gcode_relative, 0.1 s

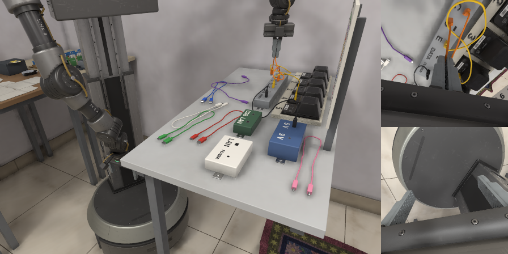R 130 -71 506, -20 6 -98, -76 -64 11, 110. L 343 589 977, 0 0 -100, 67 74 0, 2. Base. Camera 1084 -253 1239, -76 43 -48, 51 86 -4

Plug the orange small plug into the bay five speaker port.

T2 G91 G1 X0.9 Y0.8 Z0.4 A0.0 B0.0 C-0.7 S0.1
